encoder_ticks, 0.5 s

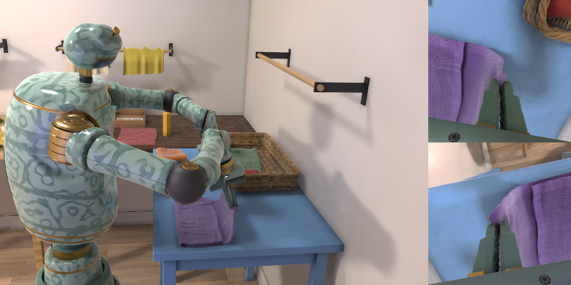R joints 88 36 -86 110 96 -103 17, 511 -129 131, 30 1 -95, -95 1 -30, 4. L joints 88 33 -86 108 96 -103 17, 516 116 129, 30 -1 -95, 95 0 30, 4. Torso joints 301. Base. Camera 263 -1222 715, 16 93 -33, 99 -15 4
3048,2453,1068,3298,3144,876,2240,4,3045,2424,1068,3274,3140,872,2240,4,301,0,0,2048

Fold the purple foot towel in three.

3016,2506,1001,3534,2978,826,2457,0,3022,2469,996,3511,2985,816,2467,0,301,0,0,2048
